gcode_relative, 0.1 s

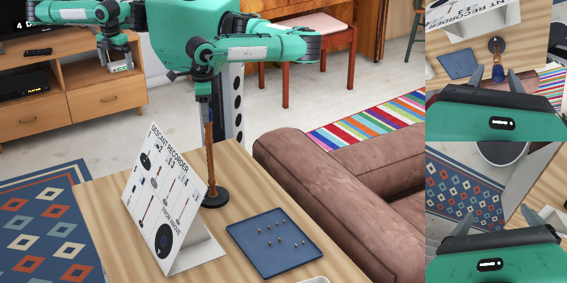R 404 -128 324, 0 0 -100, 0 100 0, 110. L 606 371 332, 0 0 -100, -87 -50 0, 54. Base. Camera 1870 1170 1180, -72 -44 -54, -49 87 -6

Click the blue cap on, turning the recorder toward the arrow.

T2 G91 G1 X-0.9 Y0.4 Z11.8
